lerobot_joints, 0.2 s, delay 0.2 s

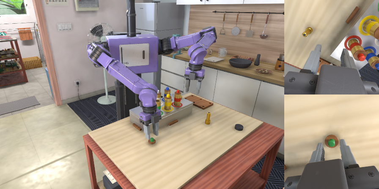R joints 100 2 49 54 -40 -68 41, 637 -41 65, 13 5 -99, 34 -94 0, 39. L joints 122 51 59 104 -43 -97 30, 500 237 206, 0 0 -100, -70 -71 1, 48. Torso joints 732. Base. Camera 1371 -284 634, -88 23 -42, 26 97 -1
{"right_j1.pos": 99.8, "right_j2.pos": 2.1, "right_j3.pos": 48.9, "right_j4.pos": 54.3, "right_j5.pos": -40.3, "right_j6.pos": -67.6, "right_j7.pos": 40.9, "right_grip.pos": 41, "left_j1.pos": 121.6, "left_j2.pos": 51.2, "left_j3.pos": 59.0, "left_j4.pos": 103.8, "left_j5.pos": -42.7, "left_j6.pos": -96.7, "left_j7.pos": 30.5, "left_grip.pos": 51, "t1.pos": 732.5, "forward.pos": 0.0, "left.pos": 0.0, "turn_left.pos": 0.0}

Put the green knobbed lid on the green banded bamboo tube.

{"right_j1.pos": 99.8, "right_j2.pos": 2.1, "right_j3.pos": 48.9, "right_j4.pos": 54.4, "right_j5.pos": -40.4, "right_j6.pos": -67.6, "right_j7.pos": 40.9, "right_grip.pos": 41, "left_j1.pos": 111.0, "left_j2.pos": 51.6, "left_j3.pos": 57.5, "left_j4.pos": 88.7, "left_j5.pos": -50.4, "left_j6.pos": -89.3, "left_j7.pos": 15.3, "left_grip.pos": 51, "t1.pos": 732.7, "forward.pos": 0.0, "left.pos": 0.0, "turn_left.pos": 0.0}
